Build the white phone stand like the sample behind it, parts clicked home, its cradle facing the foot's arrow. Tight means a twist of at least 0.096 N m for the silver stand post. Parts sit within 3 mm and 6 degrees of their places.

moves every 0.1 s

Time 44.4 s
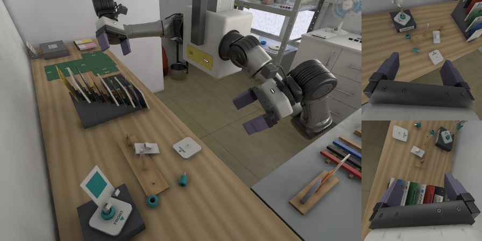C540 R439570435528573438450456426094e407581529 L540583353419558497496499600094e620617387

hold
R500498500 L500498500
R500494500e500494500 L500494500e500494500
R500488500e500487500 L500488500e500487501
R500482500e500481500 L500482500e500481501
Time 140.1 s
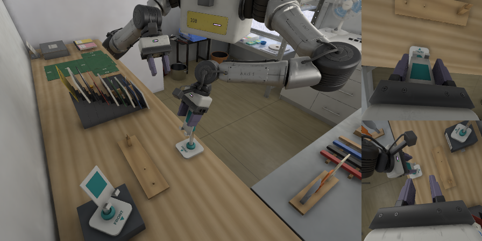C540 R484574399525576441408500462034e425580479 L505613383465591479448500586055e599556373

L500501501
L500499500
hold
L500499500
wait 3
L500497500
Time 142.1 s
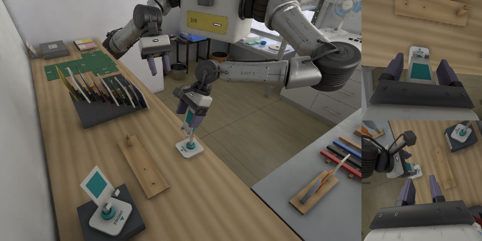C540 R484574399525576441408500461034e425580479 L505612383464591479448500586076e600556373

hold
hold
hold
L501491500
L501481500
L500474499
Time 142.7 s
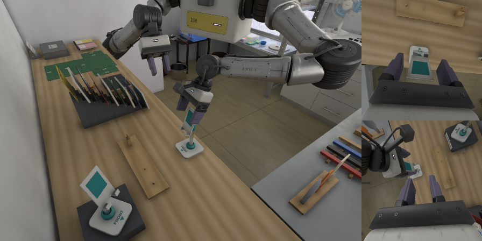C540 R484574399525576441408500461034e425580479 L506608384464591479448500586076e600554373

L500472499500500500518
L500469500
L500467501
L500464500
L500464500
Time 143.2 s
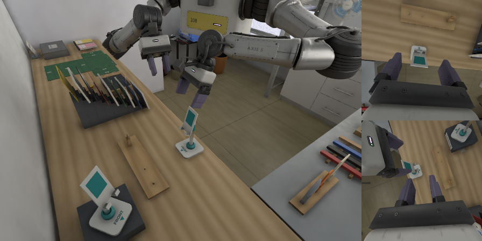C540 R484574399525576441408500461034e425580479 L506589383464591479448500586088e601546372

L500471500
L500482500
L500491500
hold
hold
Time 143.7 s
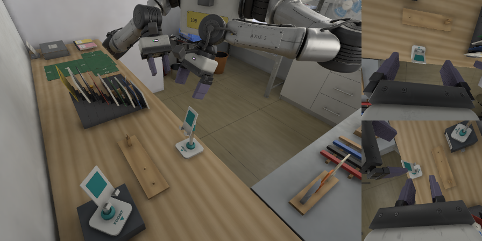C540 R484574399525576441408500461034e425580479 L506582383464591479448500586094e601542371

hold
hold
hold
hold
hold
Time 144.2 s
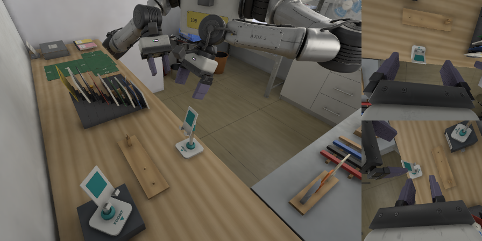C540 R484574399525576441408500461034e425580479 L506582383464591479448500586094e601542371

hold
hold
hold
hold
hold
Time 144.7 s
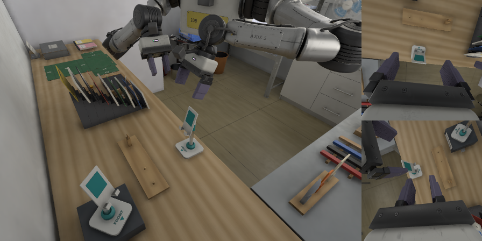C540 R484574399525576441408500461034e425580479 L506582383464591479448500586094e601542371

done
